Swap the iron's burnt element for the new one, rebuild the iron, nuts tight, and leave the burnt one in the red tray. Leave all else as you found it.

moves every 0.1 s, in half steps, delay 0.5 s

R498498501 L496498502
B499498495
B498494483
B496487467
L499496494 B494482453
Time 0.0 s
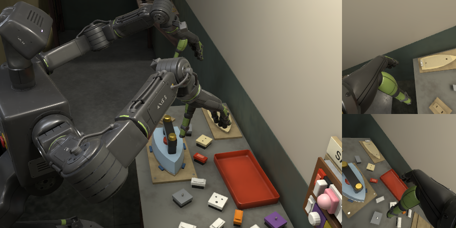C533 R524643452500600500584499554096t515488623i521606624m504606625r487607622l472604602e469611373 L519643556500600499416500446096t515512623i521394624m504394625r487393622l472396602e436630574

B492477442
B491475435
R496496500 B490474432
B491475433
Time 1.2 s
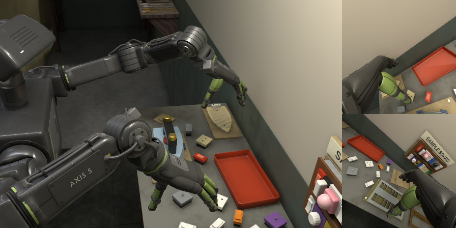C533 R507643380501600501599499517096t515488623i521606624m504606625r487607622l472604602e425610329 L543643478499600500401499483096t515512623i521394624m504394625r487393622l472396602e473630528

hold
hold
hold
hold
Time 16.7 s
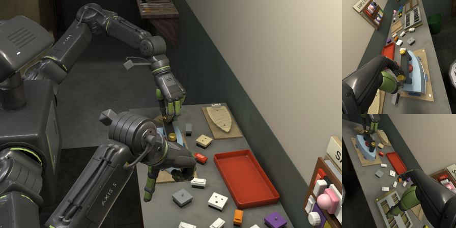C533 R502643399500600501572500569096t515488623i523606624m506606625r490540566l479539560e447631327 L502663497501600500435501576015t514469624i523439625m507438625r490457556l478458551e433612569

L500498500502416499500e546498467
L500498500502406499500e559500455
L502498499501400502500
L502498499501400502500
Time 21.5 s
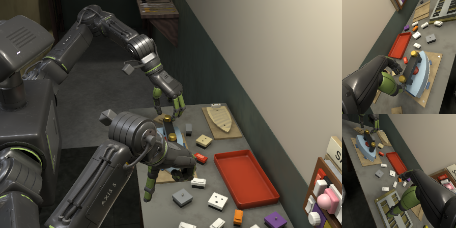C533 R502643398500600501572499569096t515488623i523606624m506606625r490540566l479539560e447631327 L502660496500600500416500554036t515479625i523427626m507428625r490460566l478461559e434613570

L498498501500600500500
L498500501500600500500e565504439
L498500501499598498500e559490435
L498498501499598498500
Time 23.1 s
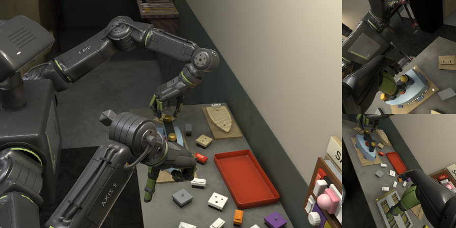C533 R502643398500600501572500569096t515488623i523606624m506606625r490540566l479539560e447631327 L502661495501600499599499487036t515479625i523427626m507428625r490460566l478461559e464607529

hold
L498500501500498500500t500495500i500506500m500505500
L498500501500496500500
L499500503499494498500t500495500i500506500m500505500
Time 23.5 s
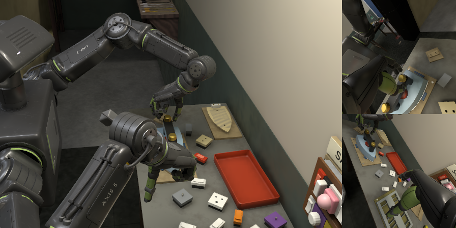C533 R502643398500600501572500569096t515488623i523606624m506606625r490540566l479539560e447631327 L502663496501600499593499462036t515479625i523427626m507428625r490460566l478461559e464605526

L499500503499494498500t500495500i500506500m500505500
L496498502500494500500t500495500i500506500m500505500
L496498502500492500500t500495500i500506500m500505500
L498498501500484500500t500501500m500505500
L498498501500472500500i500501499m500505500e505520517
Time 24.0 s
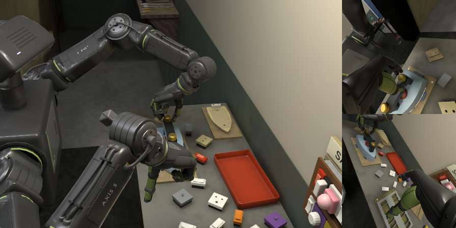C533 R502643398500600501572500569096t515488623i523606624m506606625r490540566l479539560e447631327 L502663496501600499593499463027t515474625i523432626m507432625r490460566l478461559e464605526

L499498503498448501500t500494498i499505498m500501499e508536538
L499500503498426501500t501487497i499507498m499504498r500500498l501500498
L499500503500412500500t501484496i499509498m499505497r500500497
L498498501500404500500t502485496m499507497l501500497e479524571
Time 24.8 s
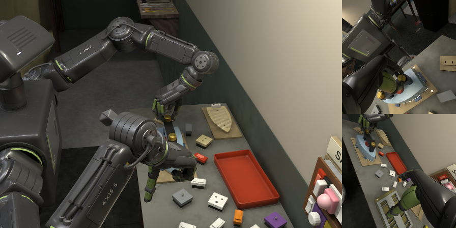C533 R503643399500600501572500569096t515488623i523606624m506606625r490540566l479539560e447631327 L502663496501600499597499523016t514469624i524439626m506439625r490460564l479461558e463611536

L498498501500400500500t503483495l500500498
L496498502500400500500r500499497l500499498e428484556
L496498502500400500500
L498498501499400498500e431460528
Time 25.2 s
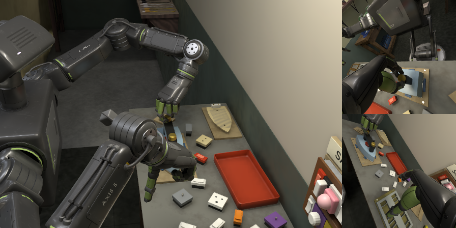C533 R502643399500600501572500569096t515488623i523606624m506606625r490540566l479539560e447631327 L502663496501600499562500578015t514470624i524439626m506439625r490460561l479461555e458618550

L498498501497406499500r499499499l500499499
L497498499498414501500e452440495
L497498499500416500500
L497498499500420500500r500499499l500499499
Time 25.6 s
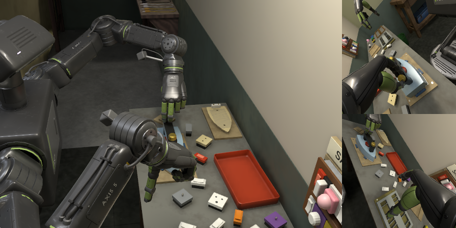C533 R502643398500600501572500569096t515488623i523606624m506606625r490540566l479539560e447631327 L502663497501600500482500598015t514470624i524439626m506439625r490459558l479460553e441619568

L497498499501422502500e479414442
L497498499501420502500e492426438
L498498501503418501500e514460452
L500498500503414501500e540488463
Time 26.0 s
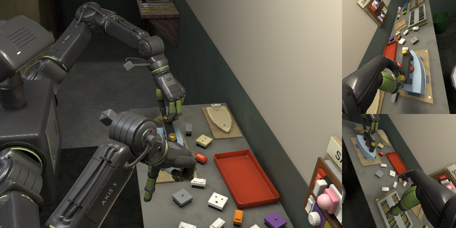C533 R502643399500600501572500569096t515488623i523606624m506606625r490540566l479539560e447631327 L502663497502600499424502565015t514470624i524439626m506439625r490459557l478459552e430606567

L500498500502406499500e552486449
L500498500502398499500
L502498499503398501500
L500498500501398502500e541468395
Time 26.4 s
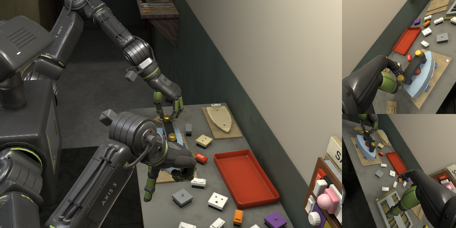C533 R502643398500600501572500569096t515488623i523606624m506606625r490540566l479539560e447631327 L502663497501600499402501519015t514469624i524439626m506439625r490458556l478458551e428594559

L501498502501398502500
L503498501503398501500t505484495i498510496r500499500e560518432
L503498501501396502500e568540455
L501498502499398503500
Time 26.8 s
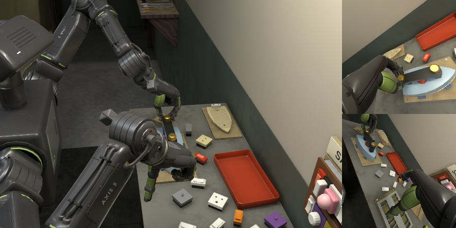C533 R502643398500600500572500569096t515488623i523606624m506606625r490540566l479539560e447631327 L502663496502600499418501442015t514469624i524439626m506439625r490458556l478458551e439588542

L498498501502398504500
L498498501502402504500
L500498500501410502500
L498496501501428502500
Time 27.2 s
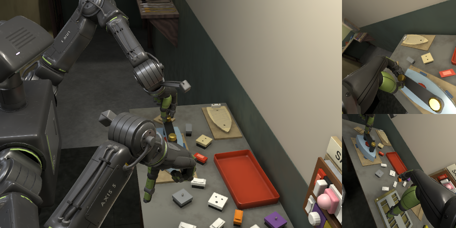C533 R502643398500600501572499569096t515488623i523606624m506606625r490540566l479539560e447631327 L502663496502600499472500404015t514469624i524439626m506439625r490457556l478458551e446588529

L499498503499448503500e512508482
L499498503499470503500t503483495m500505498
L498496501500488500500e501496487
hold
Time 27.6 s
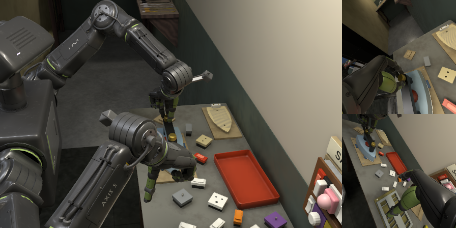C533 R502643398500600501572499569096t515488623i523606624m506606625r490540566l479539560e447631327 L502663496502600499551498414015t515470624i524439625m506439625r490457556l478458551e457595520

hold
L499490503500510500500t502487497i499507498m500504499
L499484503500524500500t501496499i500503499m500501499
L498482501500540500500t500501500i500499500m500499500
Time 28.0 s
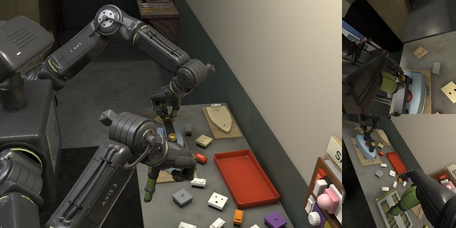C533 R502643398500600501572500569096t515488623i523606624m506606625r490540566l479539560e447631327 L502663496502600499571498430015t515470624i524439625m506439625r490457556l478458551e459596518

L496484502500558500500t500503500i500497500m500497500
L496492502500576500500t500505500i500495500m500496500e473476514
L498498501500590500500t500509500i500490500m500490500r500501502l501502502e467474525
L498498501500596500500t500506500r500502506l500501503
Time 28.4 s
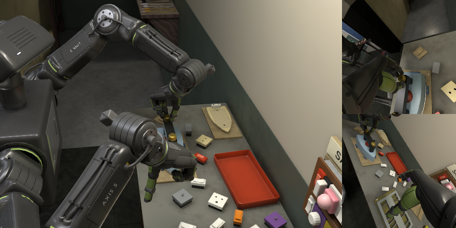C533 R503643398500600501572500569096t515488623i523606624m506606625r490540566l479539560e447631327 L502662496501600499565498424016t515470625i524439626m506438625r490457556l478458551e458595517

L496498502498598501500r500501504l500501504e476500570
L496500502498598501500r500501503l500501503
L499500503499596498500r500500502l501502504
L498498501499596498500
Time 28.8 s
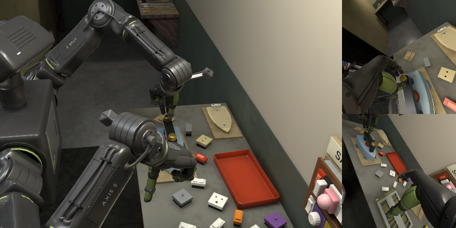C533 R502643398500600501572499569096t515488623i523606624m506606625r490540566l479539560e447631327 L502660496501600499515499401027t515475625i524433625m506433625r490457556l478458551e452590521

L497498499497598499500r500500502l501501503
L498500501498598501500r500500502e461540589
L499500503500598500500r500500502
L499498503499596498500r500500502l500500501
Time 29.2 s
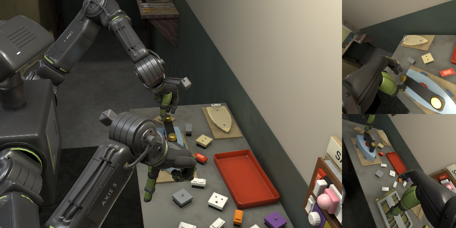C533 R502643399500600501572500569096t515488623i523606624m506606625r490540566l479539560e447631327 L502660496500600499444500417036t515479625i524428625m506428625r490459562l478460556e446591538

L499500503497596499500e469564573
L499500503497594499500r500501501
L499498503499592498500
L501498502499590498500e514584533
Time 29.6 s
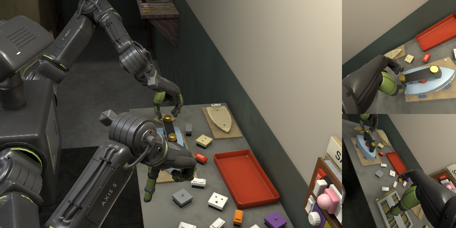C533 R502643398500600501572499569096t515488623i523606624m506606625r490540566l479539560e447631327 L502660496500600499405500468036t515479625i524428625m506428625r490459564l479461559e440596552

L501498502500592500500e536596521
L500502504500596500500
L499500503499598498500
L500498500499598498500
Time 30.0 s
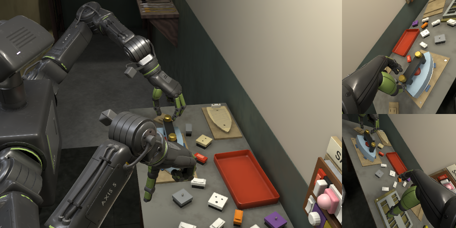C533 R502643398500600501572499569096t515488623i523606624m506606625r490540566l479539560e447631327 L502660496500600499408501538036t515479625i524428625m506428625r490460566l479461559e434610568

L499498498500600500500
L499498498502600499500
L498498501499598498500e565504439
L498500501499598498500e557492436
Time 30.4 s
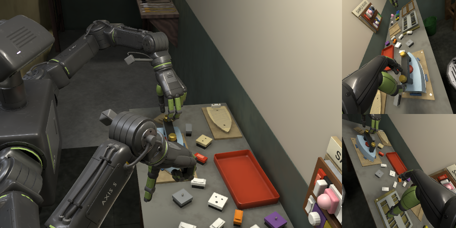C533 R502643399500600501572500569096t515488623i523606624m506606625r490540566l479539560e447631327 L502660497500600499454501589036t515479625i524428625m506428625r490460566l479461559e439627572

L498500501501598497500
L498498501502588499500e548492431
L498498501502578499500e533476440
L498498501502570499500e512436447
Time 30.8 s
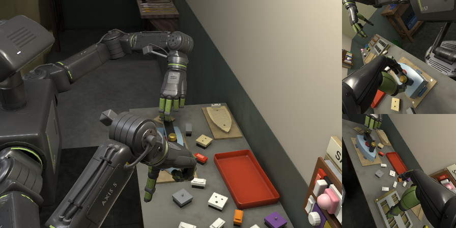C533 R503643398500600501572500569096t515488623i523606624m506606625r490540566l479539560e447631327 L502660496500600498536502593036t515479625i524428625m506428625r490460566l479461559e456633560

L498498501500568500500e498400440
L497498503499568498500e491394430
L497498503499568498500e487410425
L500500504499568498500e489434430
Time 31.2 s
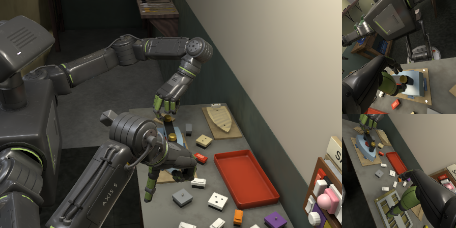C533 R503643398500600501572500569096t515488623i523606624m506606625r490540566l479539560e447631327 L502661496500600498586501550036t515479625i524428625m506428625r490460566l479461559e465630546

L499504503500564500500e493460449
L497510503500550500500
L497512503500532500500
L499508503500516500500
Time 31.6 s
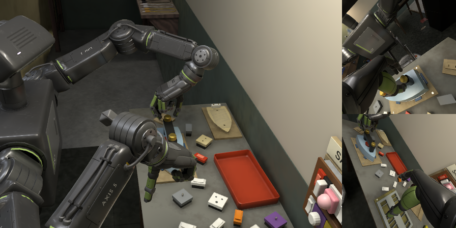C533 R502643398500600501572500569096t515488623i523606624m506606625r490540566l479539560e447631327 L501660496501600499600499501036t515479625i524428625m506428625r490460566l479461559e464609532

hold
hold
hold
L498500501499498498500t500494500i500505500m500505500
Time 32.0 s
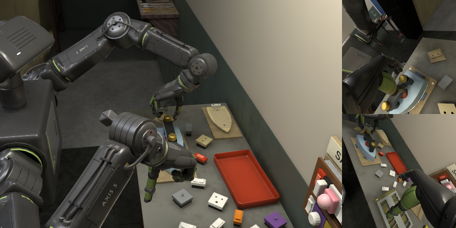C533 R502643398500600501572500569096t515488623i523606624m506606625r490540566l479539560e447631327 L502662496501600499593499464036t515479625i524428625m506428625r490460566l479461559e463605526

L499502503499496498500
L497500503500494500500t500494500i500506500m500505500
L496500502500494500500t500495500i500506500m500505500
L498498501500494500500t500495500i500506500m500505500
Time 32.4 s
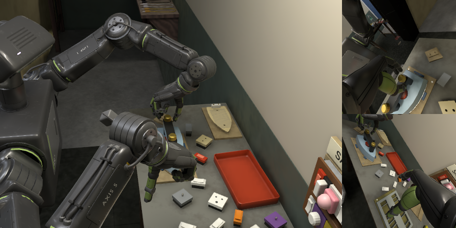C533 R502643398500600501572500569096t515488623i523606624m506606625r490540566l479539560e447631327 L502663496501600499592499462036t515479625i524428625m506428625r490460566l479461559e464605525

L498498501500492500500t500495500i500506500m500505500
L496498502500484500500t500500499i500506500m500505500e505512511
L497498503500470500500i499501499m500505500
L499500503500448500500t500492498i499503499m500501499e506532534
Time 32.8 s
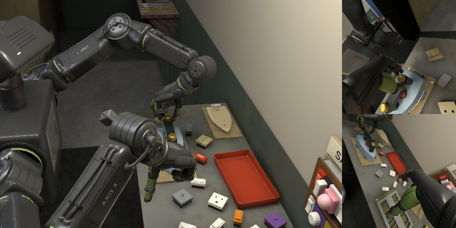C533 R502643398500600501572500569096t515488623i523606624m506606625r490540566l479539560e447631327 L502663496501600499594498465023t515472625i524435626m506434625r490460566l479461559e464605526

L498500501500428500500t501485497i499505498m500503498r500499498l500499498
L499498503500412500500t501484496i499506498r500500497l501500497
L498498501500402500500t502485496i499507498m500506498r500500497l501499497e479524572
L496498502500400500500t502484496i498508498m499507497r500500497l501499497e470538590
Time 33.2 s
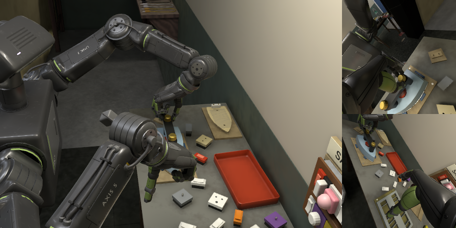C533 R502643398500600501572499569096t515488623i523606624m506606625r490540566l479539560e447631327 L502663496501600499598499478018t515472625i524439626m506439626r490460566l479461559e464607528

L496498502500400500500t502484495i498509497r500500497e462546593
L496498502500400500500t502486496i498507497r500500497l500500498e455552592
L498498501499398498500t502484495i498508497r500500497l500500498
L498498501499398498500t502483495i498509497m500507497l500500498
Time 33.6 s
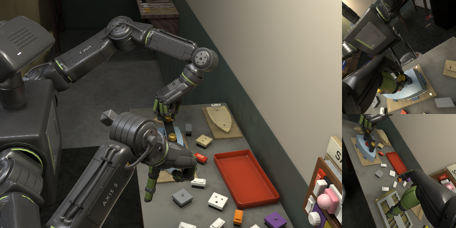C533 R503643398500600501572499569096t515488623i523606624m506606625r490540566l479539560e447631327 L502663496501600500591499541016t515469624i524439626m507438625r490460563l479461557e462613540

L498498501498400501500r500499497l500499498
L498498501498398501500l500499498e430478544
L498498501500400500500e431460528
L498498501497408499500r499499499l500499499
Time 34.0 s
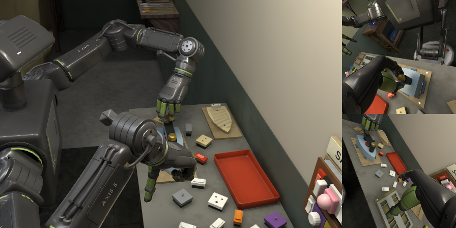C533 R502643399500600501572500569096t515488623i523606624m506606625r490540566l479539560e447631327 L502663496501600500538500593015t515469625i524439625m506438625r490460560l479460554e452621559

L498498501497414499500e452440495
L498498501498416501500
L499498498501420502500r500498499
L497498499501420502500e480416443
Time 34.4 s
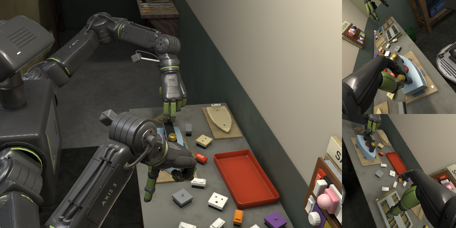C533 R502643398500600501572500569096t515488623i523606624m506606625r490540566l479539560e447631327 L502663497501600500463500593015t515469625i524439625m506438625r490459557l478459551e438616569

L498498501500420500500e492430442
L498498501500420500500e513464455
L501498502500414500500e538490466
L501498502500406500500e551490451
